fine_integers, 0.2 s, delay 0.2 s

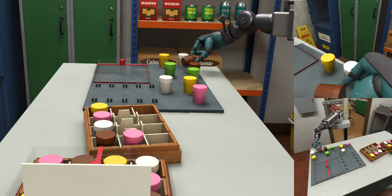R 656 -302 938, 55 34 -76, 53 -85 0, 16, tips 15 19 122, 15 67 123, 7 33 78, -9 29 71, -16 30 60. Base. Camera 669 1034 1240, 11 -94 -33, -99 -12 3
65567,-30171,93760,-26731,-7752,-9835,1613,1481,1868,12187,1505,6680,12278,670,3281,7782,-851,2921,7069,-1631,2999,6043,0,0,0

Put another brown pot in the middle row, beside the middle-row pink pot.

65607,-28723,99510,-26683,-7822,-9707,102,1771,4008,11608,1789,4644,11789,672,3216,7144,-848,2886,6551,-1657,3088,5737,-9,20,-5
